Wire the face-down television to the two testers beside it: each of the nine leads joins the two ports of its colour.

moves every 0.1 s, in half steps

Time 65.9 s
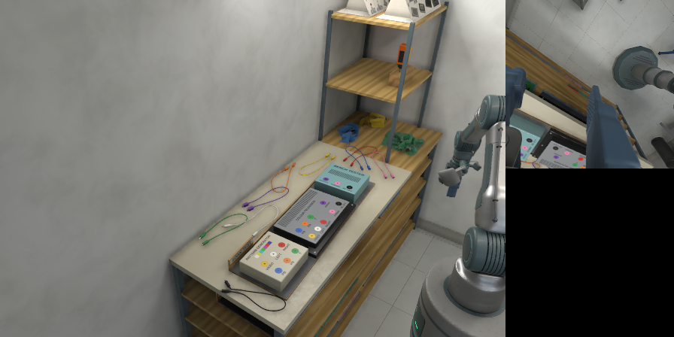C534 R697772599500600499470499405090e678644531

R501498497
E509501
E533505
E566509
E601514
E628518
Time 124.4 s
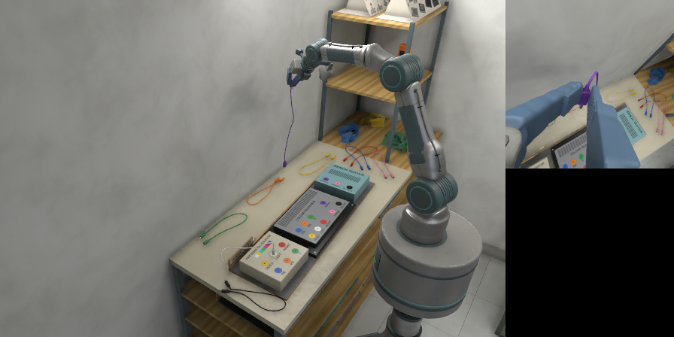C534 R539682688471575559595518524013e615627573

E595500
E599500
E580500
hold
hold
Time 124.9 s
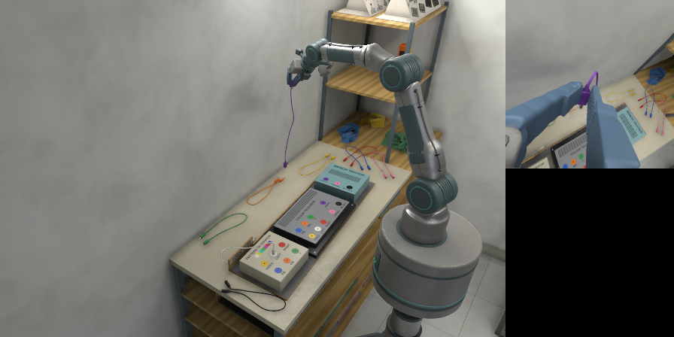C534 R539682688471575559595518524013e615627573

hold
hold
hold
hold
hold
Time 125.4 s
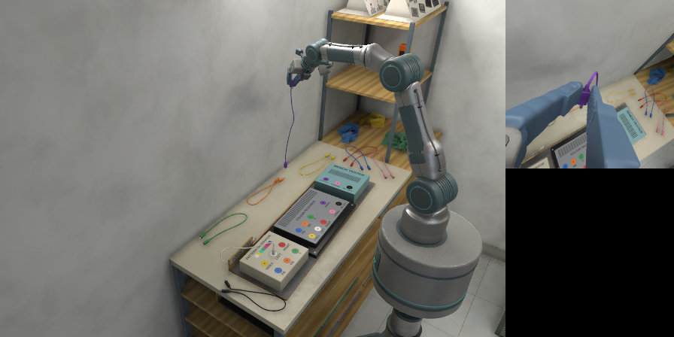C534 R539682688471575559595518524013e615627573

hold
R498518492494504502500
R494540488488506504500
R486560480478514513500
R478564469469522522500
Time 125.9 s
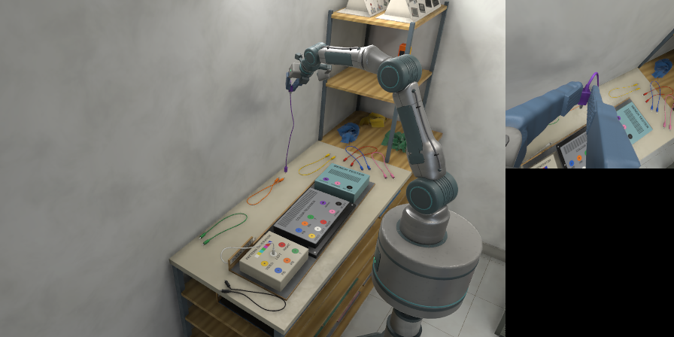C534 R537689686471578555596523518013e613628575

R469558457461528528500
R461544446459530532500
R454530440458532535500
R450520435458532535500
R447512434456532534500
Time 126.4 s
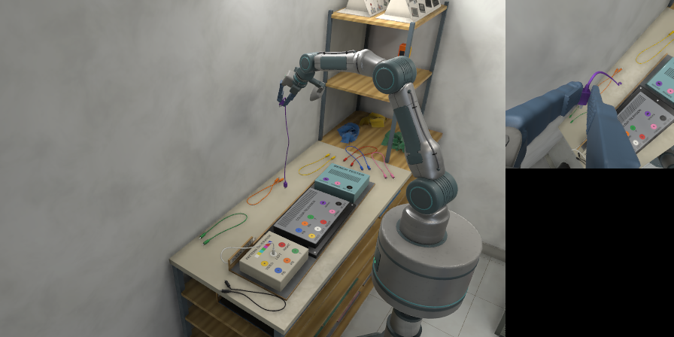C534 R527701674460585535585549479013e610630576

R447512433456532532500
R450518437454532528500
R455528441452532525500
R461540449449532523500
R466550458448532521500
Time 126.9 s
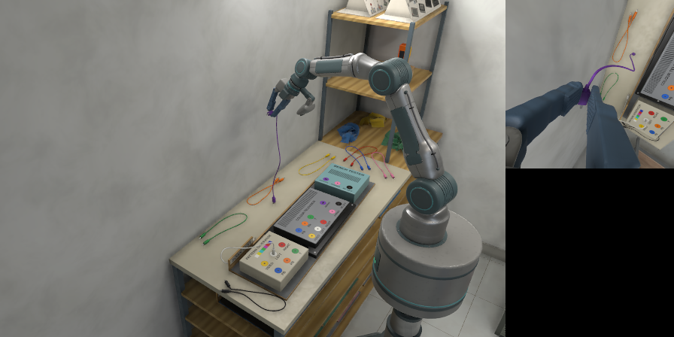C534 R514707659447584514560548436013e607632578

R475556465448534517500
R481558470447534513500
R486560475449534512500
R489562479449534511500
R493562483449536508500
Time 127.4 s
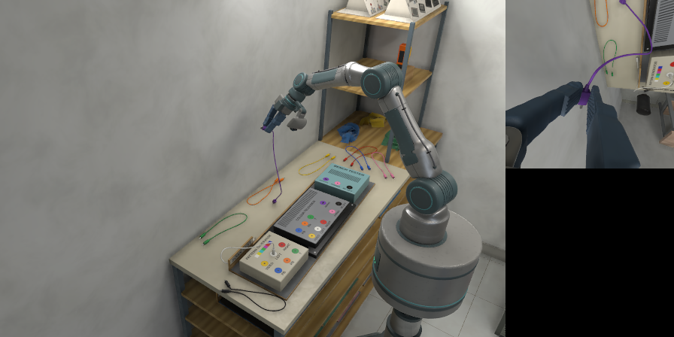C534 R509723652439579494530516406013e603638586

R494560487448536507500
R495560488450536507500
R497562491450536506500
R498560492450536505500
R502560496448536505500
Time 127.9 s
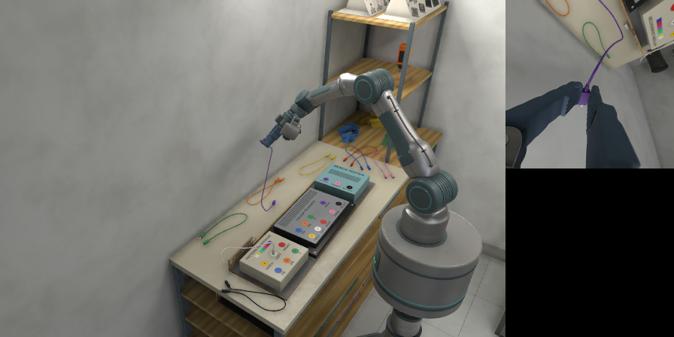C534 R507739650431570480499472404013e600647595

R504560497448536505500
R506558498449536504500
R509556501450538504500
R512552501452536503500
R509532499471522503500
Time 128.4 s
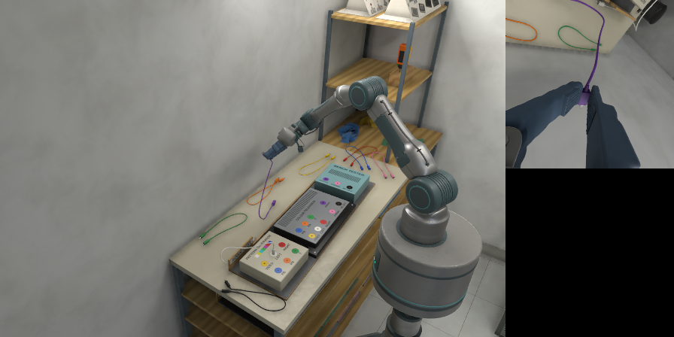C534 R508755651422557475472433431013e599657604

R504510499488508502500
hold
hold
hold
R510518502482516501500
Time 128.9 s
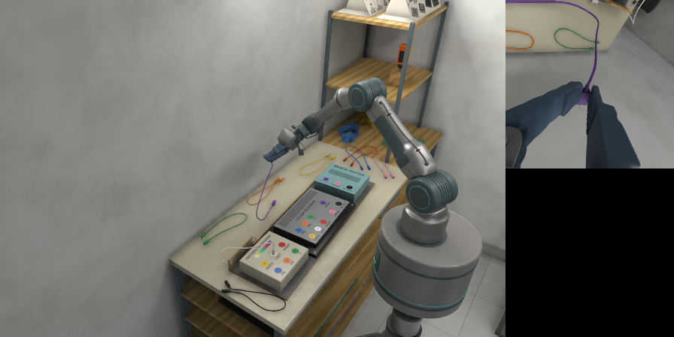C534 R509756651421555475470429436013e599659605

R518540505462530502500
R527552510450538504500
R531548513449538504500
R535544516450540504500
R537540516450540504500
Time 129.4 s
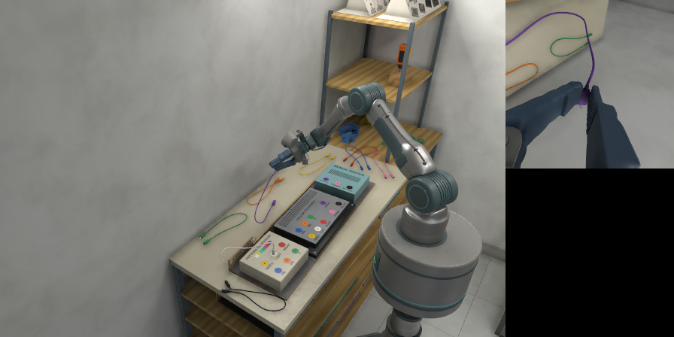C534 R515768655413545481459411480013e602667612

R542536520452540506500
R545530522452540505500
R548526526453540506500
R549522525454540508500
R553520528455542510500
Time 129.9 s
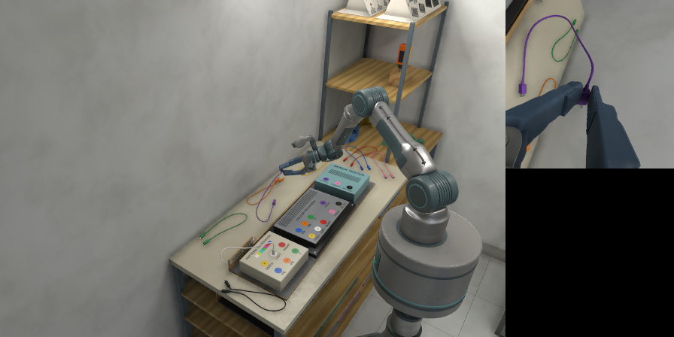C534 R526777661406535496466412533013e607672618

R556514529454542511500
R559510530455544512500
R559508530455544512500
R561504531456544515500
R563502533457542516500
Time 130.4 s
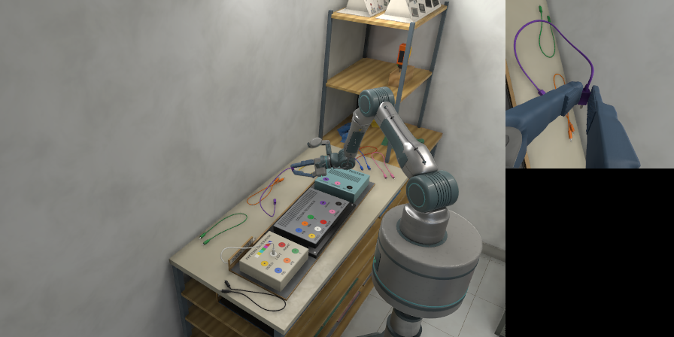C534 R541780670406528520496433574013e614674621

R566502535458544518500
R567502535461544520500
R568504536462546520500
R568506535463546523500
R572510536464546525500
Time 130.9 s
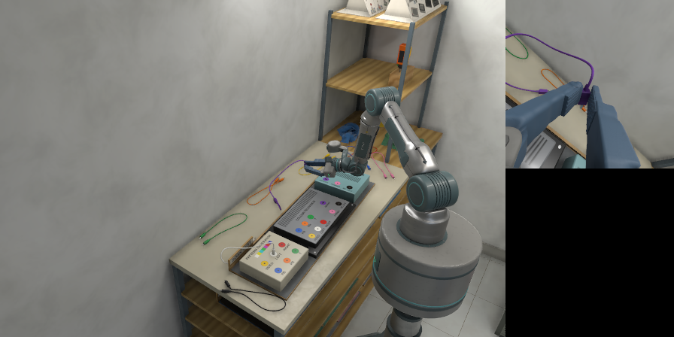C534 R558781679415524547538465586013e620675623

R575514538466544527500
R580526540470544524500
R586538543474540520500
R584562540481532512500
R577578538489522505500
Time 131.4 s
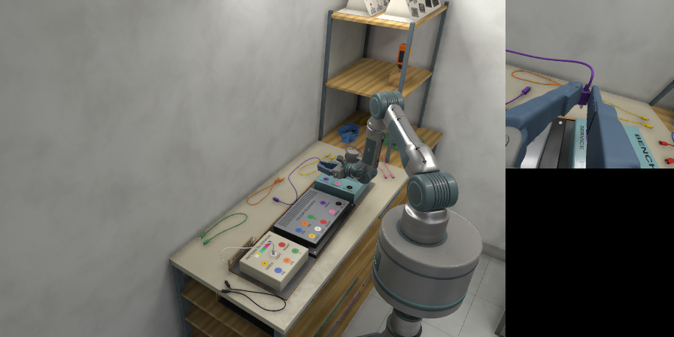C534 R578791690431524568570496572013e627682628

R553580524494514501500
R530562512497508499500
R514534502
hold
hold
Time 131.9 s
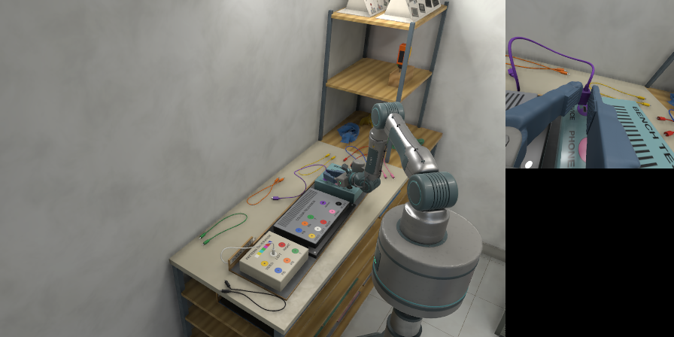C534 R586804694436525572574498567013e630694632

hold
hold
hold
hold
hold
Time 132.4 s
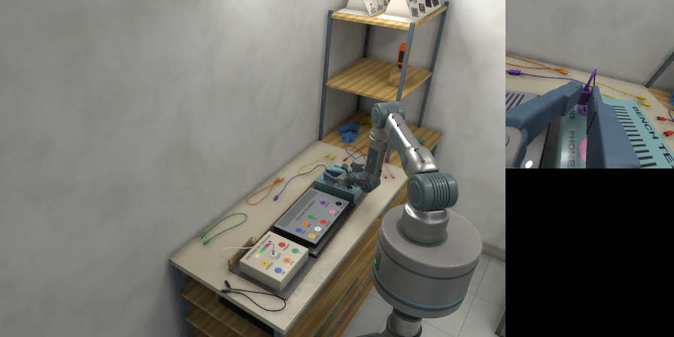C534 R586804694436526572574498567013e630694632

hold
hold
R506500506502506504500
R509506512504512505500
R507512512505510506500
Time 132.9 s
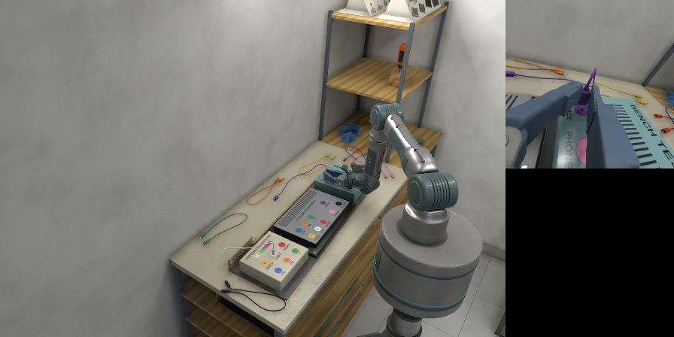C534 R587805696439523576578499563013e630696632

R505516506
R504514501502502502500
R505510498500502500500
R501504496
hold
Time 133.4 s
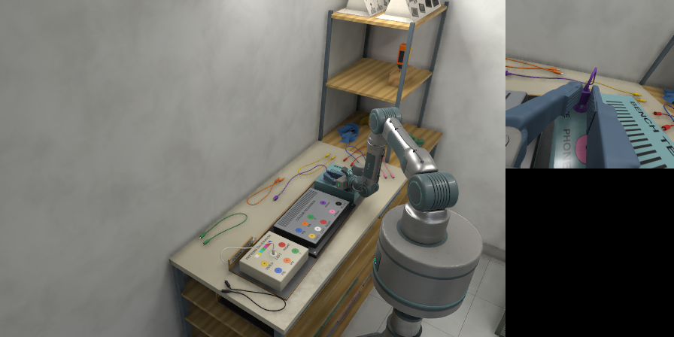C534 R587808697440521577579499562013e629700633

hold
R502510494
R503514493
R503520493
R503524493
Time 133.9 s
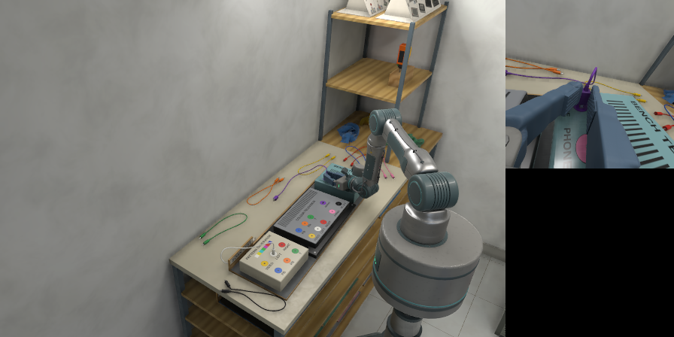C534 R587809697439519577579499562013e629702633

R504524493
hold
R502520492
hold
R504512491
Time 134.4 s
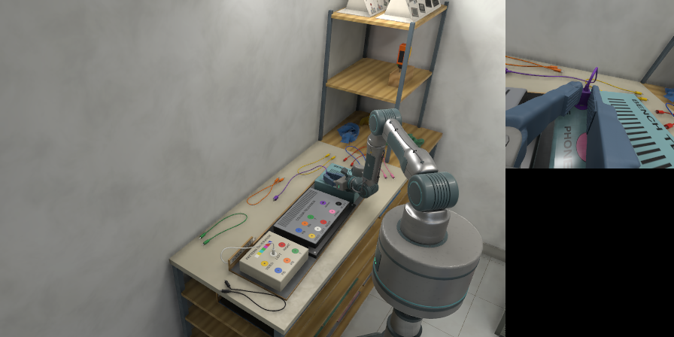C534 R587810697440522577579499562013e629702633

R504500491
R504490491
R503488491
hold
hold
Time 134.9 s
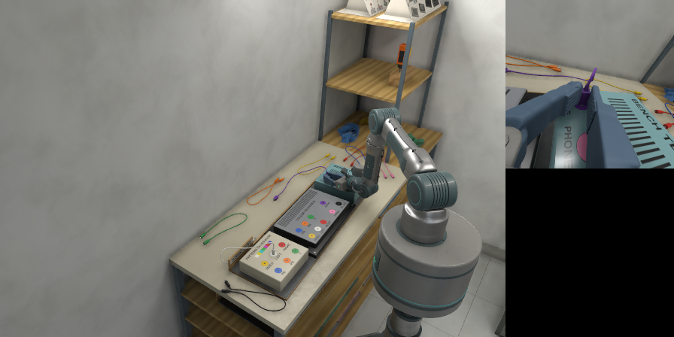C534 R587810697440522577579499562013e629701633

R504488493
hold
hold
R503500496
R503512496
R503514497
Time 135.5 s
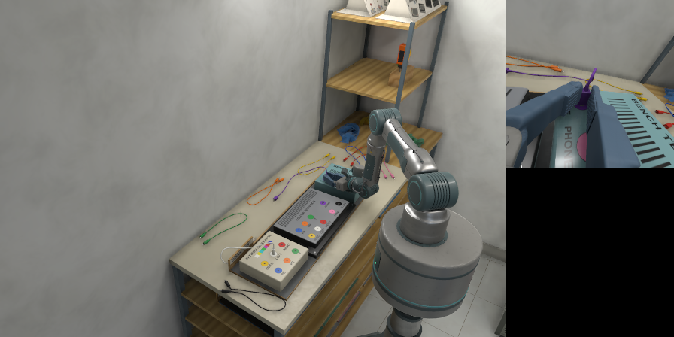C534 R587810696440522577578499562013e629702633

R503514497500500500510
R503506497502500501509
R504500495
R512494488
R521484477503500499500
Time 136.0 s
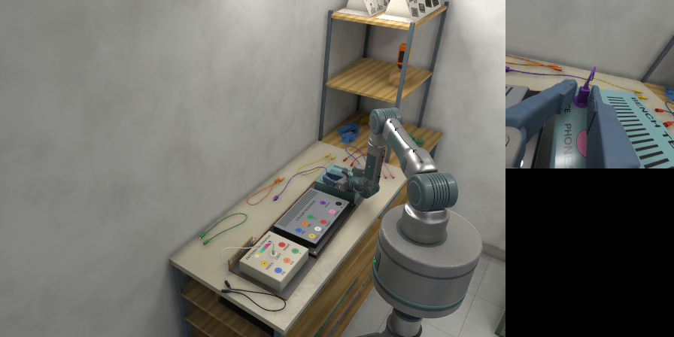C534 R589810695440522577578499562023e630701633

R531470465499498497500
R531460460496494491500
R523456469491486478500
R511456481484478463500
R504456490487474452500
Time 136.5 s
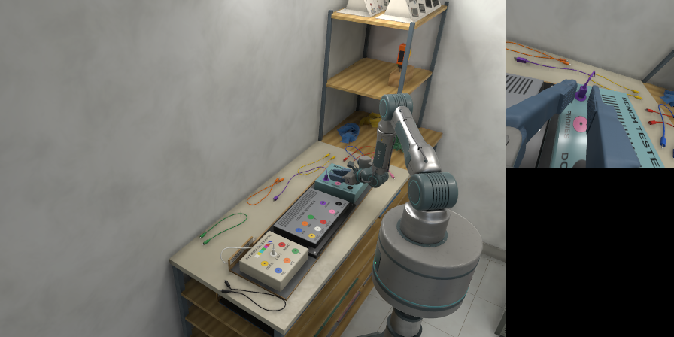C534 R594800689438539568570490570023e636684630

R503460493491470447500
R501464496495468444500
R500464502500470444500
R500466502503470444500
R498462502505470444500
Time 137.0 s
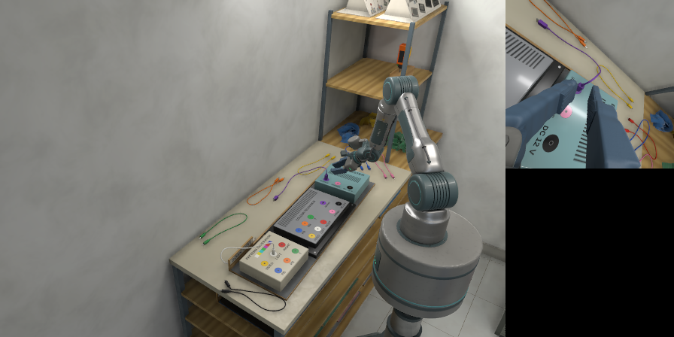C534 R594792689448568551537464585023e633662619

R500446504510470449500
R497430508516472456500
R496420509521474467500
R494422507522478481500
R497448503513486492500
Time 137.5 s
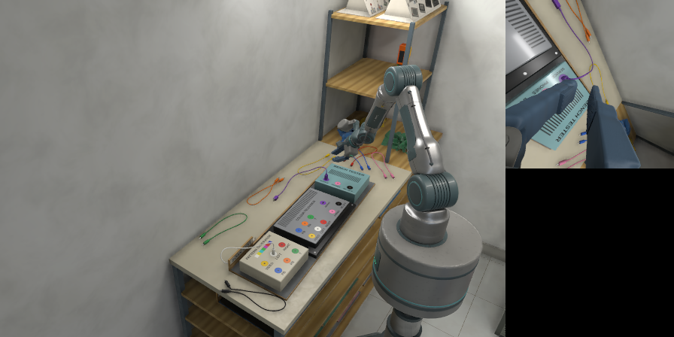C534 R593775691459574552504444583023e630647607

R500478500505494498500
hold
hold
B500499500
B498493500
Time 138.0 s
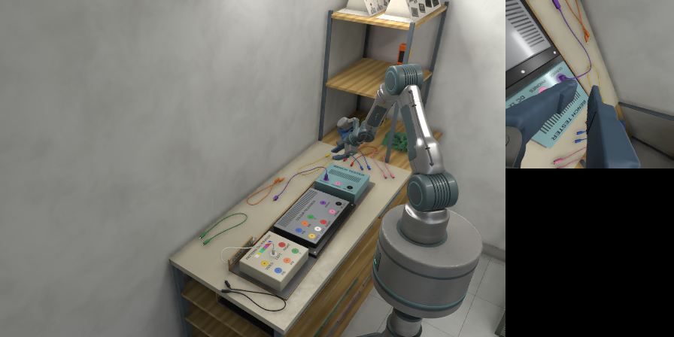C534 R593774692458574552503443582023e630646606

B494481500
B490466500
B487454500
B484445500
B483440500
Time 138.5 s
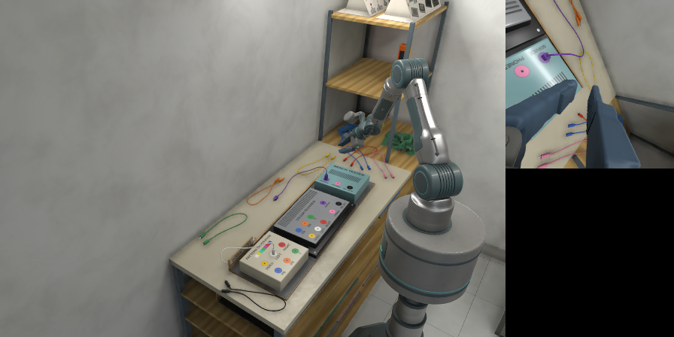C534 R605774710458574552503443582023e640646622

B482439500
B483443500
B485451500
B489461500
B493474500
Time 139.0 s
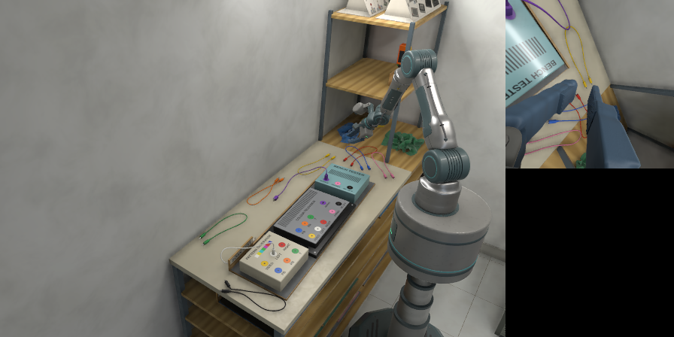C534 R620774732458574552503443582023e656646644

hold
hold
hold
hold
hold
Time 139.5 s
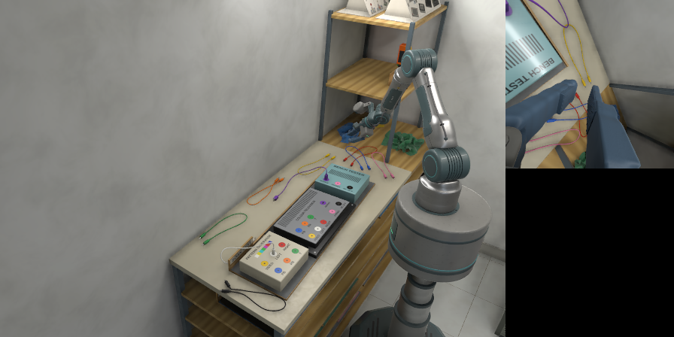C534 R620774732458574552503443582023e657646647

hold
hold
R500496496
hold
hold
hold
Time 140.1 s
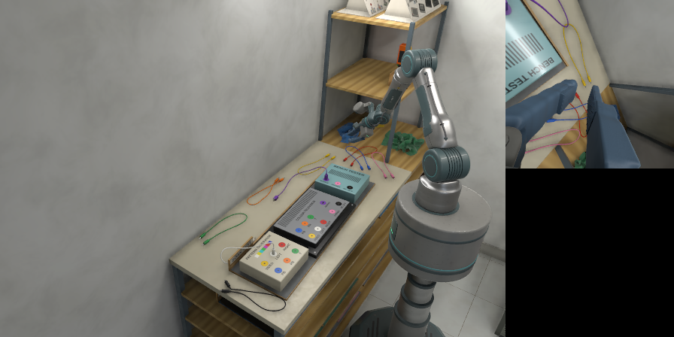C534 R620774732458574552503443582023e657646647

R485498489503492499500
R466498478504480495500
R449498468509464491500
R440500464514452489500
R437502461516444489500
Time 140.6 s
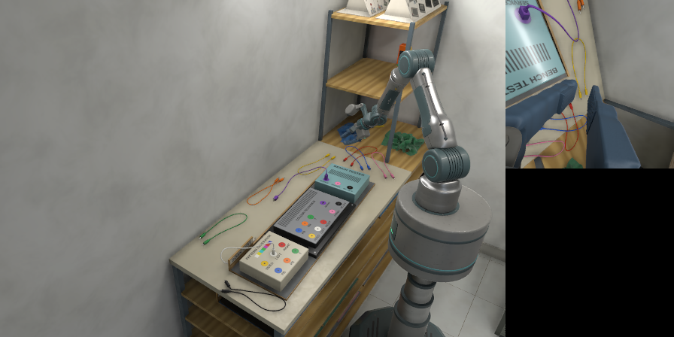C534 R609775726450573545477438575023e655646647

R436506462518440489500
R438506461519438488500
R438510461519438489500
R438510462520438491500
R439512462520440492500
